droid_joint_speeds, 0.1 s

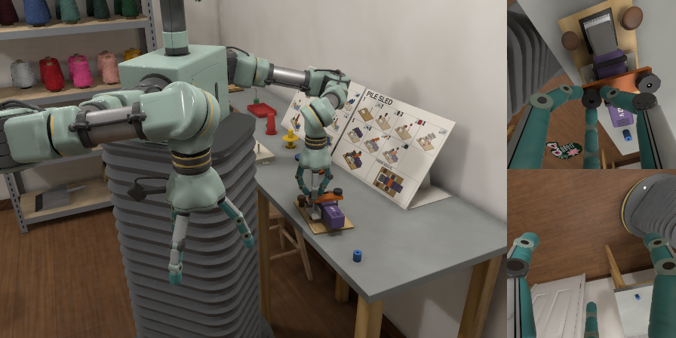R joints 7 100 5 115 -116 119 75, 327 -484 290, 0 0 -100, 0 100 0, 142, tips 0 -82 147, 71 41 147, -71 41 147. L joints 76 30 -90 123 -140 110 104, 379 94 97, 0 0 -100, 68 73 0, 27, tips 0 21 147, 19 -11 147, -19 -11 147. Torso joints 417. Base. Camera 648 -1017 732, -34 83 -44, 93 37 -3

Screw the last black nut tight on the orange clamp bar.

[-0.01, 0.00, 0.00, 0.00, 0.00, 0.00, 0.00, 0.00, 0.000, 0.000, 0.000, 0.000, 0.000, 0.000, 0.000, 0.000, 0.000, -0.18, -0.02, 0.20, 0.02, -0.26, 0.28, 1.03, 0.94, 0.000, -0.026, -0.020, -0.037, 0.023, -0.025, 0.036, 0.021, -0.026, 0.000, 0.000, 0.000, 0.00]
